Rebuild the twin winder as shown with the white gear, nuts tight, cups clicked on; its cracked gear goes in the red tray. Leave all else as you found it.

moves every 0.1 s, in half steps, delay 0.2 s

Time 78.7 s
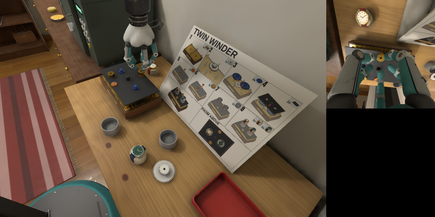C549 R484594387500600500470500405040t500472647i527492646m517523647r484523647l473492646e444457328

hold
hold
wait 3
R497510497
R497524497
R497530497
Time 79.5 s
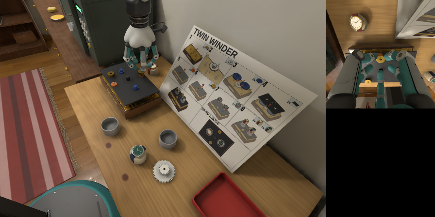C549 R484594387500600500464500407040t500472647i527492646m517523647r484523647l473492646e444458329

R499526499
R499520499
R499514496
R499508496
hold
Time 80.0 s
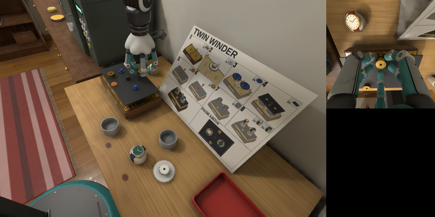C549 R484602387499600500464500407040t500472647i527492646m517523647r484523647l473492646e445463331

hold
Rt500502500i499500500m498498500r501498500l501500500
Rt500505500i496501500m496495500r503496500l504501500
R499500499t500505500r503496500
Rt500505500i495501500m496495500r503496500l504501500
Rt500505500i495501500m496495500r503495500l505501500
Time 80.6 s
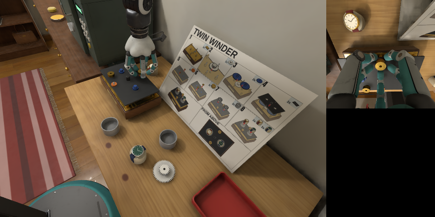C549 R484603387500600500464500407032t500476647i524492647m514519647r486520647l476492646e445463331

Rt500505500i495502500m496495500r503495500
Rt500505500i495502500m496495499r503495500l505501500
Rt500505500i495502500m499499499r501500499l505502500
Rt500500499i495502500l505502500
Rt500503499i498501499m497496498r503496498l501501499
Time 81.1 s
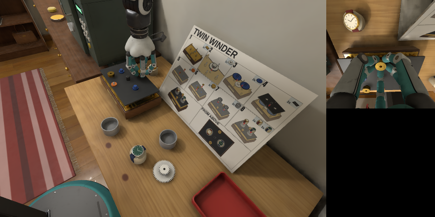C549 R484603387500600500464500407022t500482647i518494647m511515648r488516648l481494647e445463331

R499498496t500506497i494502496m494490495r506491496l505501497
Rt500509496i490503494m491487493r509487494l510503494
Rt500510494i487505492m490486491r510487492l512504493
Ri488505493m491487492
Rt500510495
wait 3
Rt500514492i483507489m487483488r513484488l517505490
R499496499501492499500t500517491i480509487m485480485r516481486l520506488
R499496499501456499500t500517490i480509486r516481485l521506487
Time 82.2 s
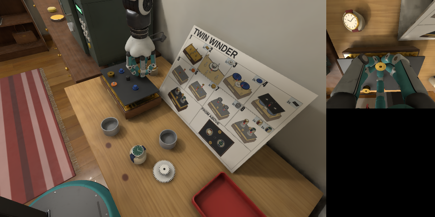C549 R484603387500600500465500407019t500483647i516494646m510514647r488514647l483494646e445463331

R497496497500418500500m485479484
R497496497500400500500
R499496499500396500500
R499496499500394500500
R500496497500394500500
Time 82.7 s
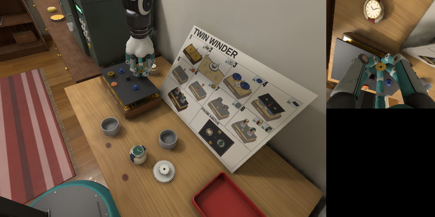C549 R484603387500600500532500405019t500484647i516494646m510514647r488514647l484494646e445463331

R500496497501394499500
R500496497501394499500
R500496497500394500500i480509487r518482485
R500496497500396500500
R500496497501396501500
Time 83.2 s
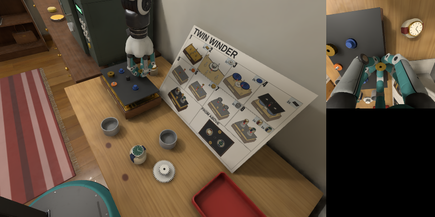C549 R483603387500600500597499475019t500484647i516494646m510514647r488514647l483494646e445463331

R500496497500394500500
R500496500500394500500
R500496500500394500500
R500496500500394500500
R500496500500394500500
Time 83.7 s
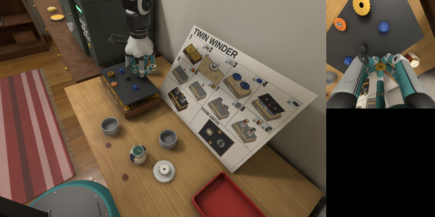C549 R483603386500600500568500573019t500483647i516494646m510514647r488514647l484494646e445463331

R500496500500396500500
R500496500500396500500
R500496500500394500500
R500496500500394500500
R500496500500394500500
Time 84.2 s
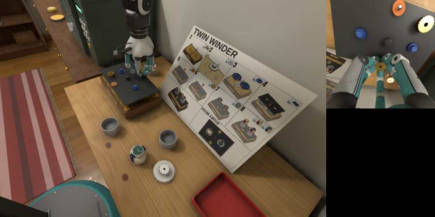C549 R484603386500600500477500597019t500483647i516494646m510514647r489514647l484494646e445463331

R499496499500394500500i480511486r517483485
R499494499500396500500
R497496500500396500500
R497496500501394501500
R499494499503394500500
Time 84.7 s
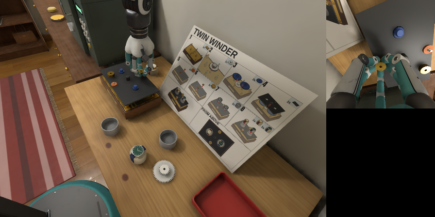C549 R484603386500600499407500536019t500483647i516494646m510514647r489514647l484494646e445463331

R499494499501394499500
R499496499500394500500
R497496500500396500500t500516491i481509487m485480485r516483487l519505488
R499494499500420500500t500508496i490505495m493490494r508492495l510502495
R499494499501458499500t500499500i499500500m499500500r500499500l500500501
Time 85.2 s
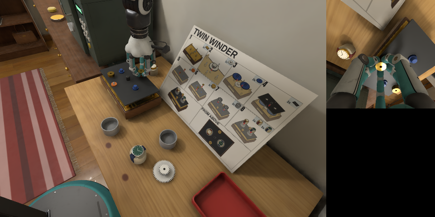C549 R484603387500600500413500451019t500483647i516494646m511514647r489514647l484495646e445463331

R497496497501484499500i501500500m500501500r500500499l499500500
Rm500500499r500500499
Rt500500499i500500499m500500499r500500499l499500499
Rt500499499i501500499m501500499r499501499
Rt500495499i504499499m503504499r498504499l495498499
